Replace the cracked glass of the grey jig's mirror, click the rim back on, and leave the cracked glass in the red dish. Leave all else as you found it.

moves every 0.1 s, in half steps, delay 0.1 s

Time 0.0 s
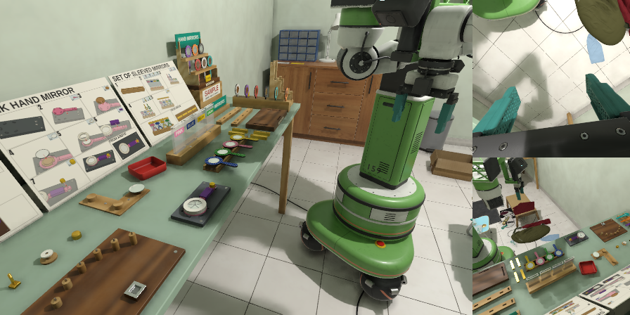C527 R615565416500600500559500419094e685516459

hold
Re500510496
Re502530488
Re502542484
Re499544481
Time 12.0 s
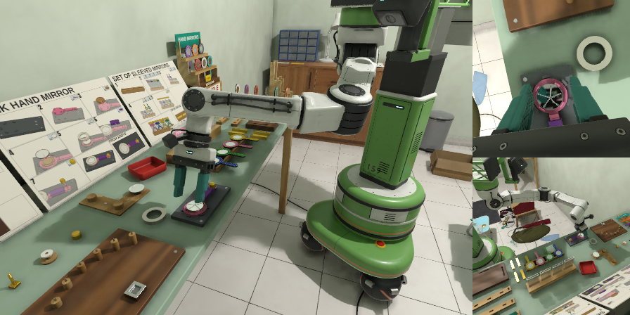C527 R469602390484592464408499540052e560548399

hold
hold
hold
R500510500
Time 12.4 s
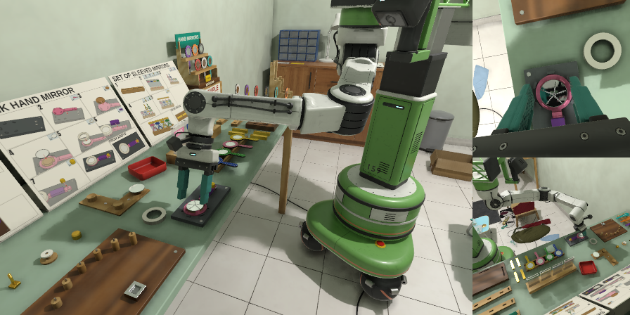C527 R470603390486592463407500536052e560548399

R500522500
R502526499
R500518500
R500510500
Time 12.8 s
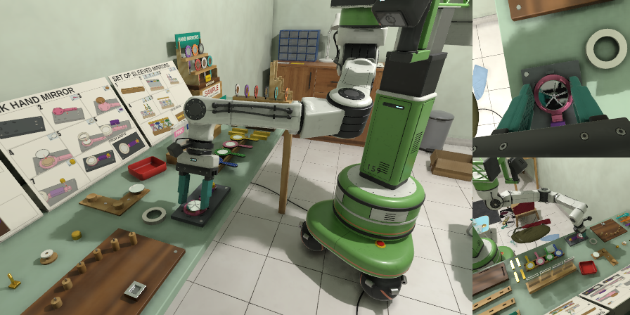C527 R471607390486592463407501537052e560550399

hold
hold
R500498500500502500488
hold
